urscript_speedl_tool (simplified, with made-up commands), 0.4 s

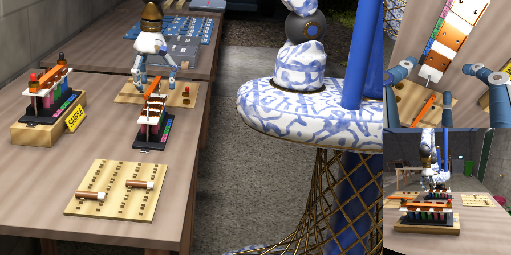R -98 436 1344, -2 100 -1, -100 -2 9, 77, tips 0 -64 147, 33 19 146, -32 19 147. Base. Camera 557, 2 39 92, 100 -5 0

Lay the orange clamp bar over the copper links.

speedl(in_tool([-0.193, 0.023, -0.062, 0.02, -0.01, 0.02]), a=5)
rq_move(108)
set_thumb([0.000, 0.000, 0.000])
set_index([0.000, 0.000, 0.000])
set_middle([-0.002, 0.000, 0.000])
set_base([0.000, 0.000, 0.000])
